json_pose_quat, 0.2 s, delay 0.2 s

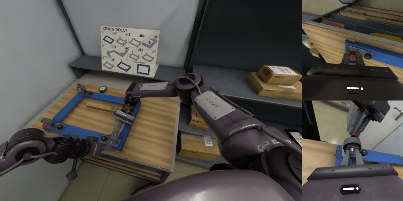R 453 57 81, -60 66 -46, 52 75 41, 16. L 387 108 96, 19 -43 -88, 54 79 -27, 17. Base. Camera 132 -26 641, 63 -23 -74, -34 -94 0
{"right": {"position": [0.453, 0.057, 0.081], "rotation": [0.414, -0.152, -0.840, -0.316], "gripper": 0.016}, "left": {"position": [0.387, 0.108, 0.096], "rotation": [0.155, 0.258, 0.935, -0.190], "gripper": 0.017}, "base": [0.000, 0.000, 0.000]}

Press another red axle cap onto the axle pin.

{"right": {"position": [0.452, 0.058, 0.081], "rotation": [0.415, -0.151, -0.839, -0.316], "gripper": 0.000}, "left": {"position": [0.387, 0.105, 0.085], "rotation": [0.154, 0.258, 0.935, -0.190], "gripper": 0.000}}
